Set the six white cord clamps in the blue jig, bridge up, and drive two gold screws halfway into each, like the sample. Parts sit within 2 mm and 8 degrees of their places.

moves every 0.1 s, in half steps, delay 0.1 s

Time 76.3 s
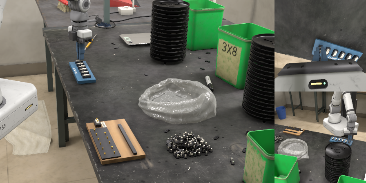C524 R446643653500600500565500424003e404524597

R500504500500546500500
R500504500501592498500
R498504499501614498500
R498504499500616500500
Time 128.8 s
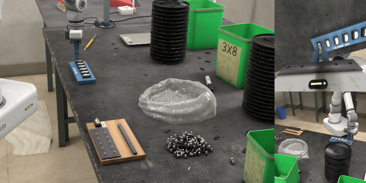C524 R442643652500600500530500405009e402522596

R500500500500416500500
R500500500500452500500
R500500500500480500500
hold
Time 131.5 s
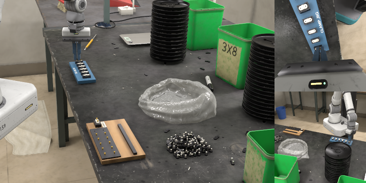C524 R442643652500600500401500510004e402523596

R501504498500616500500
R501504498498616499500
R501504498498616499500
R501504498500616500500
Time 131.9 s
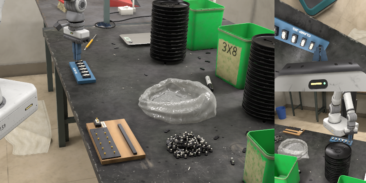C524 R442643652501600500441500581004e402523596

R501504498500616500500
R501504498500616500500
R501504498500616500500
R501504498500616500500
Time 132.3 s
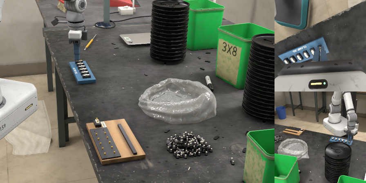C524 R442643652500600501521499598004e402522596

R501504498497614500500
R501504498497614500500
R501504498500616500500
R501504498500616500500
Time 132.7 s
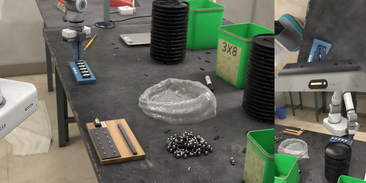C524 R442643652500600500586500551004e402523596

R500504497500616500500
R500504497498616499500
R500504497498608499500
R500504497499570502500
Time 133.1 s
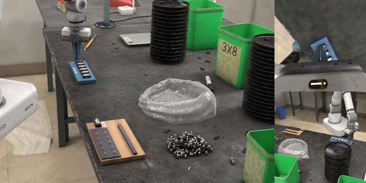C524 R442643652501600501596500472004e402523596

R500504497499528502500
hold
hold
R500500497
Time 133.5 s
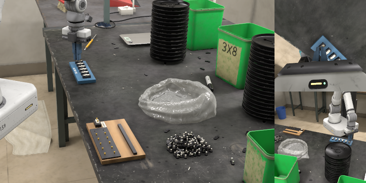C524 R442643652500600501592500461004e402523596

R500498497
hold
R500498500500500500510
R500498500500500500506
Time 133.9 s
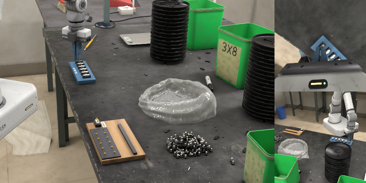C524 R442643652500600500592500461004e402523596

hold
hold
hold
hold
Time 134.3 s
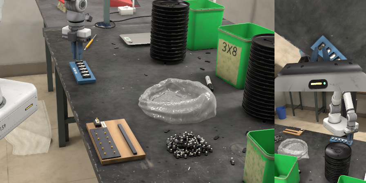C524 R442643652500600500592500461013e402522596

hold
hold
R500500500500492500500
R500500503500456500500
